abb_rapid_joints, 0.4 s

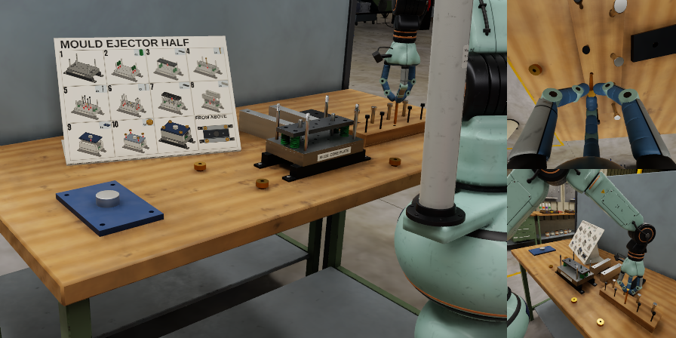R joints 37 33 91 3 53 -1, 433 -331 1016, 0 -1 -100, 79 -61 0, 9, tips 0 -12 146, 10 6 146, -11 7 146. Torso joints 318. Base. Camera -540 973 1380, 72 -60 -35, -63 -78 4
MoveAbsJ [37.3,32.8,91.0,2.7,52.7,-1.0], vmax, fine, tool0;
g_MoveTo 8.8;
Set_thumb [0.0,-12.3,145.9];
Set_index [10.4,5.9,146.2];
Set_middle [-11.2,6.6,145.7];
Set_torso [318.1];
Set_base [0.0,0.0,0.0];

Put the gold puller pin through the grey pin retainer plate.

MoveAbsJ [33.7,23.2,92.3,2.0,61.3,-5.6], vmax, fine, tool0;
g_MoveTo 0.0;
Set_thumb [0.0,-3.3,140.9];
Set_index [-1.7,-0.4,138.9];
Set_middle [0.0,0.1,139.5];
Set_base [0.0,0.1,0.0];
